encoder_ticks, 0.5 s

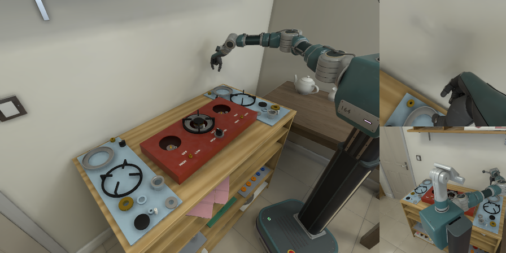R joints 79 107 -88 62 79 -50 28, 248 -834 1060, -1 -1 -100, 40 -92 1, 23, tips 15 20 124, 15 73 125, 6 43 74, -10 40 66, -21 39 60. Torso joints 772. Base. Camera 783 360 1558, -21 -76 -61, -96 29 -4
2946,3262,1049,2752,2947,1479,2369,23,15,20,124,15,73,125,6,43,74,-10,40,66,-21,39,60,772,0,0,2048

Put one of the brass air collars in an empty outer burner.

2947,3261,1043,2753,2948,1483,2371,23,15,20,124,15,73,125,6,43,73,-10,40,66,-21,39,59,727,0,0,2048
